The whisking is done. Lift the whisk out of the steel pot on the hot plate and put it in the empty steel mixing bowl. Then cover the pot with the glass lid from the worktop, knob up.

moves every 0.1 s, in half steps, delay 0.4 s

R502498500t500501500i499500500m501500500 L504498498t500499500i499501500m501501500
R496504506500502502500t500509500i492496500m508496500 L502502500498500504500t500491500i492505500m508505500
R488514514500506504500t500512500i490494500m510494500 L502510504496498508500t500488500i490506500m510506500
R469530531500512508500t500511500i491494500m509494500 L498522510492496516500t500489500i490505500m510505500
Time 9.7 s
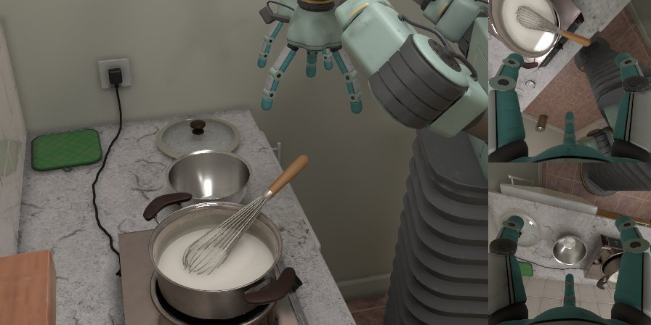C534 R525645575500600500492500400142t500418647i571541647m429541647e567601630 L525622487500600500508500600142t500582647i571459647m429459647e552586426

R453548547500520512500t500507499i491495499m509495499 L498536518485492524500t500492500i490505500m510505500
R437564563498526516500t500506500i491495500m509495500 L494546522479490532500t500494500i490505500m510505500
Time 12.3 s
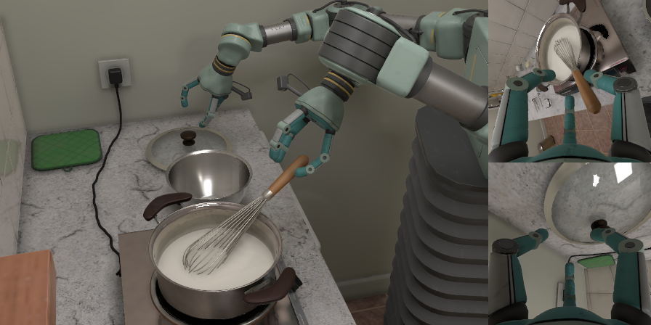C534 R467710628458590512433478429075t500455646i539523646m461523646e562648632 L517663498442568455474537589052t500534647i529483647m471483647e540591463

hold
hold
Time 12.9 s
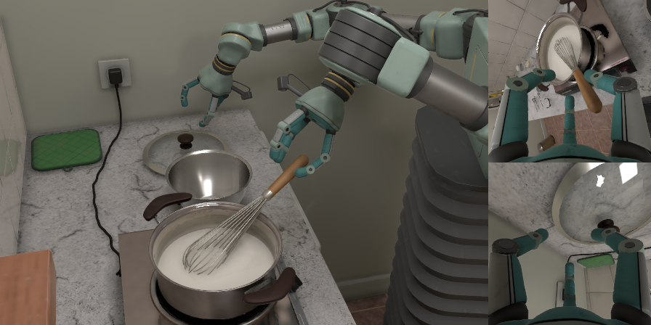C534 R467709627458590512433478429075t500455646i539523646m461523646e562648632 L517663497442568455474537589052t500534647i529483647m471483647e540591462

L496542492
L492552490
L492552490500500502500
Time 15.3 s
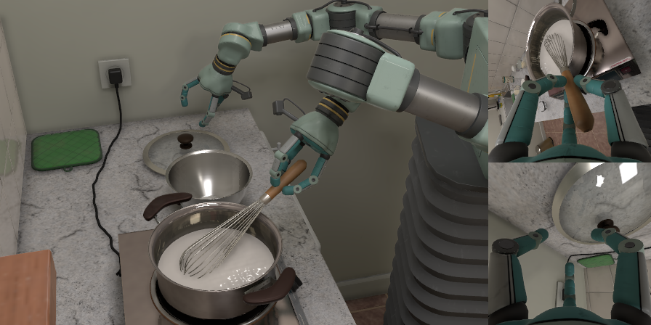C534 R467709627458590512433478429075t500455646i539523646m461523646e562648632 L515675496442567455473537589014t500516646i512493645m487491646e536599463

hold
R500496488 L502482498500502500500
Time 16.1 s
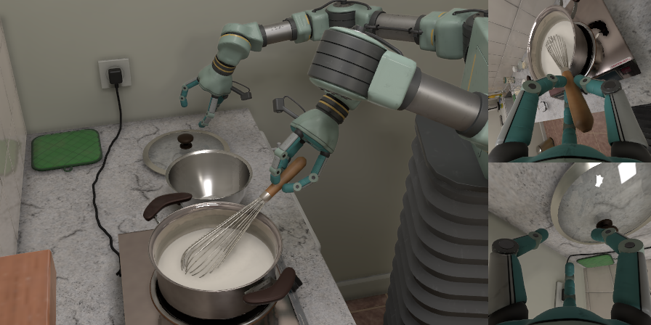C534 R467709626458590512433478429075t500455646i539523646m461523646e561648632 L515672496441567455474537589014t500516646i512493645m487491646e537597463

R487496458500496500500 L504374512498526508500t500477487i476514482m525519481
R494496478 L505390538496528510500t500478487
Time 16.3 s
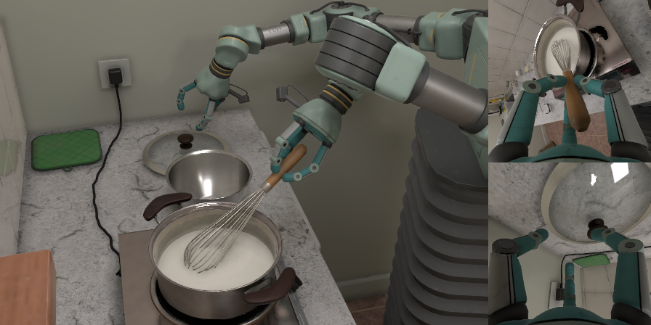C534 R465709621458590511434478428075t500455646i539523646m461523646e559648629 L515665496438566458478537590014t500516646i512493645m487491645e540591460

L509412568496532510500
R502498498 L508454596496530510500m524519481
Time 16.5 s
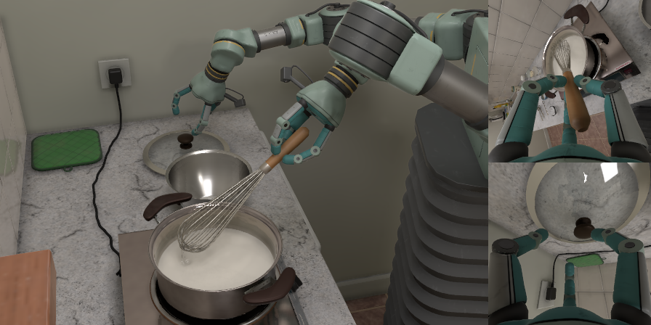C534 R462709614457590511436478426075t500455646i539523646m461523646e556648625 L515654495435565462483537591014t500516646i512493645m487492645e544584456

L508492612496528510500
L507522618498526510500
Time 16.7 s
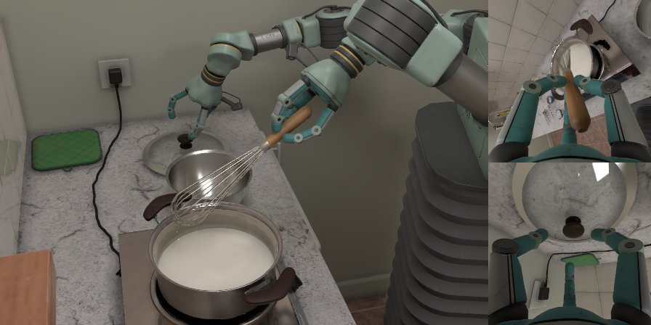C534 R460709610457590510437479426075t500455646i539523646m461523646e554648622 L514643496430563467489537592014t500516646i511493645m487492645e550578452

L507534618498524508500e476530602
L510542614498522508500e476540600
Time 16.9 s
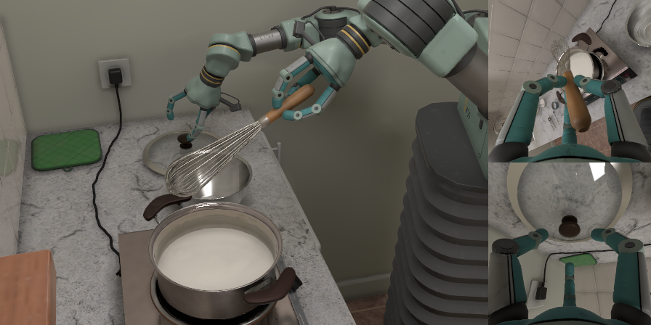C534 R460709609457590510437479425075t500455646i539523646m461523646e553648622 L515634501426561473497538592014t500516646i511493645m487492645e554573453

L510550610498520506500e478546600
L510562602500520506500
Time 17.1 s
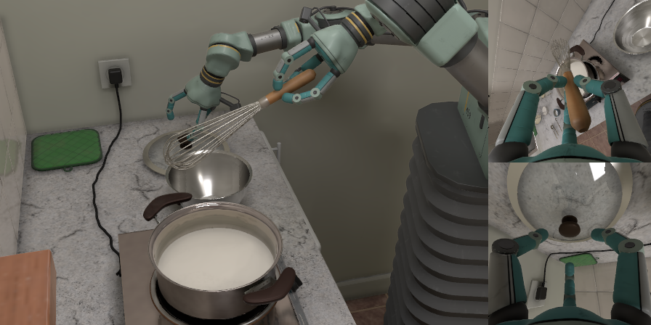C534 R460709609457590510437478425075t500455646i539523646m461523646e553648621 L515632511422559479504539592014t500516646i511493645m486492645e554572459

L508576592500518506500
L506592576500516506500
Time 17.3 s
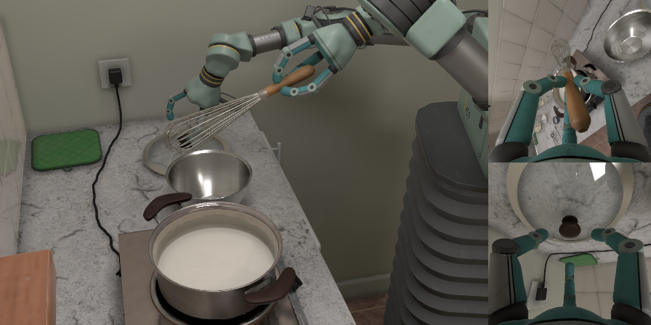C534 R460709609457590510437478425075t500455646i539523646m461523646e553649621 L516635523419557484510540591014t500516646i511493645m486492645e552574469

R504496496 L507604560500512504500
L505612540500510504500
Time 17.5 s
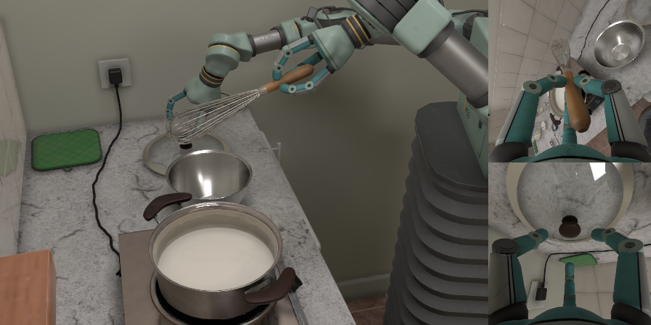C534 R460709609457590510437478425075t500455646i539523646m461523646e553649621 L516640533417555489515541590014t500516646i511493645m486492645e551577478

L505618524
L504616510e477590546
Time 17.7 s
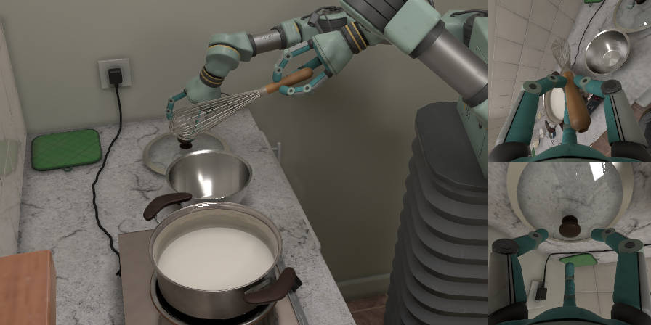C534 R460709609457590510437478425075t500455646i539523646m461523646e553648621 L516646542416554494520542589014t500516646i511493645m486492645e549582486

L504608502
L504584498m524520481
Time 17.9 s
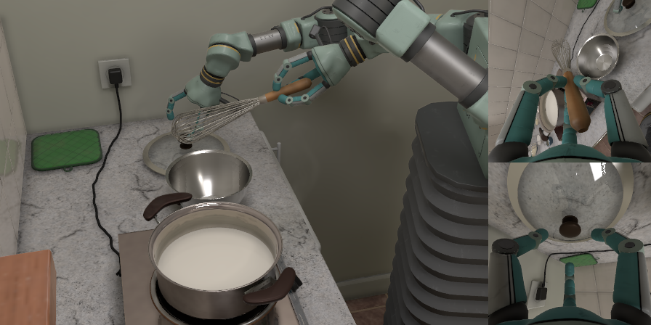C534 R460709609457590510437478425075t500455646i539523646m461523646e553648621 L517656549415553497523542588014t500516646i511493645m486492645e548588494

L504558496
L504528498
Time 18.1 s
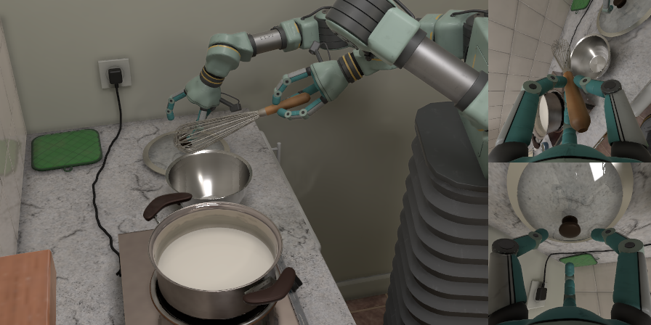C534 R460709609457590510437478425075t500455646i539523646m461523646e553648621 L517666552414552498524543587014t500516646i511493645m486492645e546595500

L502510498
hold
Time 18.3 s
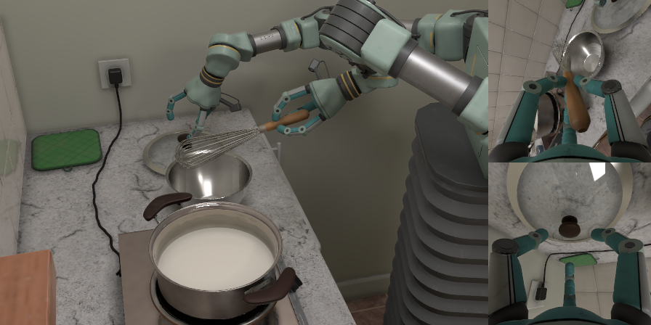C534 R460709609457590510437478425075t500455646i539523646m461523646e553648621 L517677553414552499524543587014t500516646i511493645m486492645e544603503

hold
hold
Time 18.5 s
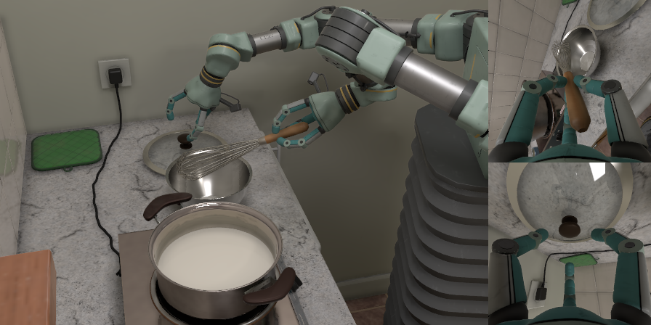C534 R460709609457590510437478425075t500455646i539523646m461523646e553648622 L517683553414552499524543587014t500516646i511493645m486492645e544607505

hold
hold
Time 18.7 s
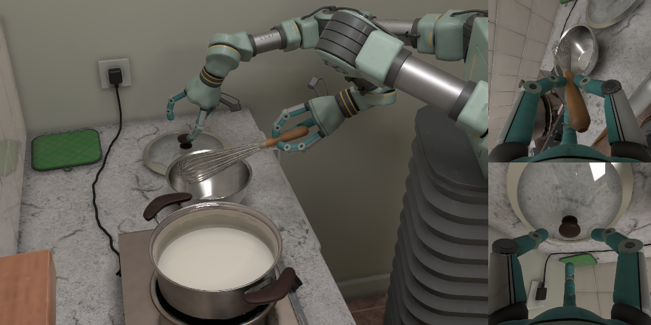C534 R460709609457590510437478425075t500455646i539523646m461523646e553648622 L517685553414552499525542587014t500516646i511493645m486492645e544608506

R504498498
hold
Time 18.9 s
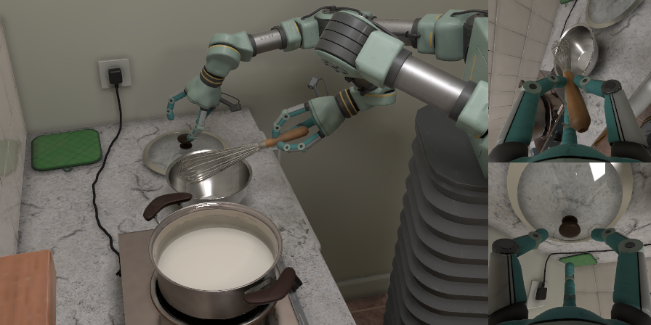C534 R460709609457590510437478425075t500455646i539523646m461523646e553648622 L517685553414552499525542587014t500516646i511493645m486492645e544609506

Li478514483m524520481
hold
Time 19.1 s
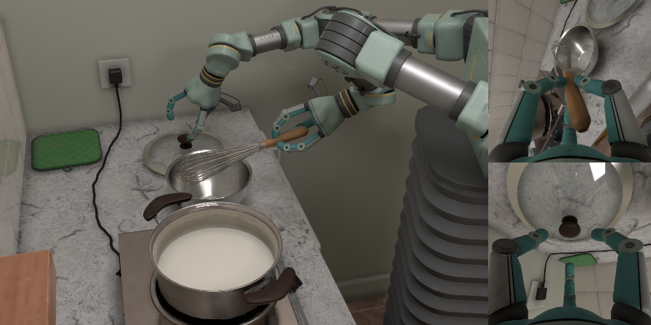C534 R460709609457590510437478425075t500455646i539523646m461523646e553648622 L517685553414552499525542587014t500516646i511493645m486492645e544609506

hold
L504510498
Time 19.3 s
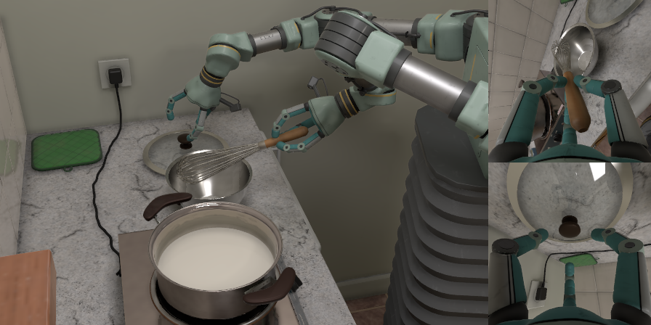C534 R460709609457590510437478425075t500455646i539523646m461523646e553648622 L517685553414552499525542587014t500516646i511493645m486492645e544609506

L506524500
L506546502e500536520
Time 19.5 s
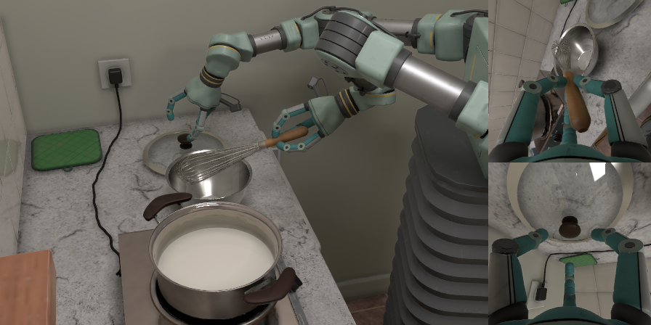C534 R460709609457590510437478425075t500455646i539523646m461523646e554649622 L517685553414552499525542587014t500516646i511493645m486492645e544609506

L504558502e503540526
L498554500e504536522
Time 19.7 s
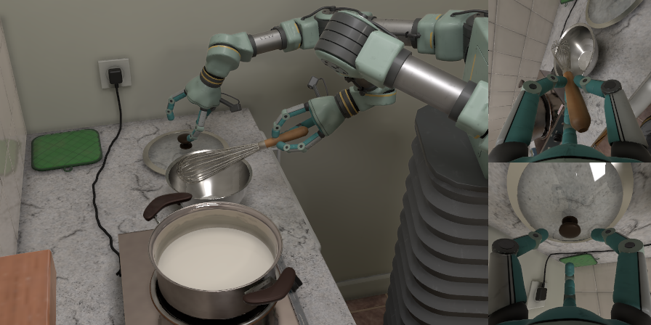C534 R460709609457590510437478425075t500455646i539523646m461523646e554649622 L517685553414552499525542587014t500516646i511493645m486492645e544609506

L494540500500502502500e500528512
L494518498e498520504
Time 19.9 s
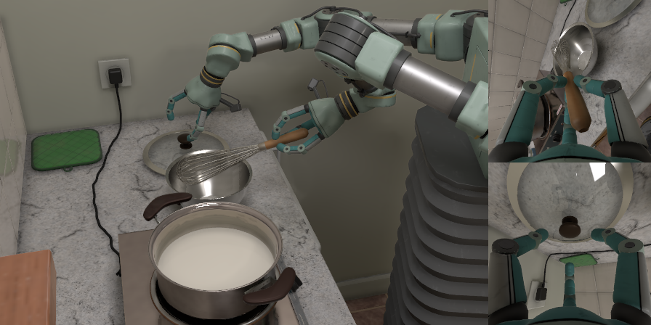C534 R460709609457590510437478425075t500455646i539523646m461523646e554649622 L517687553414552499525543587014t500516646i511493645m486492645e544610507

Le496508498
L500498496
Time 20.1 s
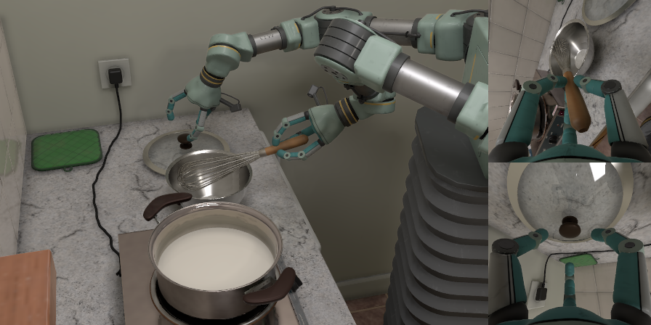C534 R460709609457590510437478425075t500455646i539523646m461523646e554648622 L517692553414552499524542587014t500516646i511493645m486492645e544613509

hold
hold
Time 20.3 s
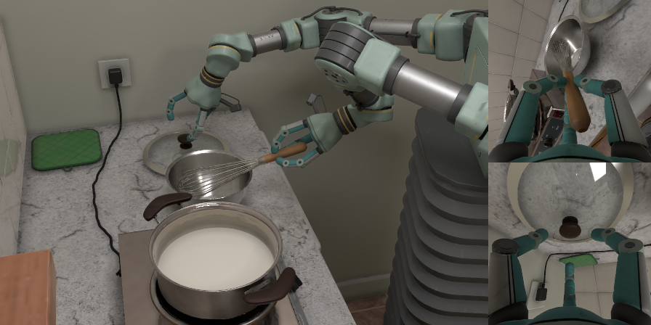C534 R460710609457590510437478425075t500455646i539523646m461523646e554649622 L517697553414552499525543587014t500516646i511493645m486492645e544616511

R502508498t500504500i497498500m503498500 L502496498500500500500t499483491i483511489m519514487
R500522498t500505500i496498500m504498500 Lt500494498i494504497m507506497
